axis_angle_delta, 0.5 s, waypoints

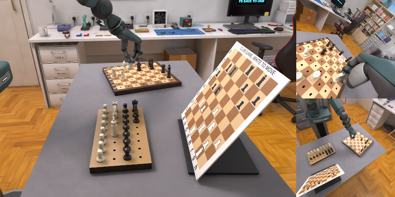R 597 273 971, -1 0 -100, 90 43 -1, 0, tips 15 38 123, 24 55 127, 6 50 124. Camera 675 -660 1274, -1 89 -46, 100 1 0

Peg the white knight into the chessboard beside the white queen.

position: 0.0 2.6 -4.7; rotation: 0.22 -0.19 0.96 2.2; thumb: 0.4 0.8 -0.2; index: -0.2 -1.3 -0.5; middle: 0.0 0.2 0.1
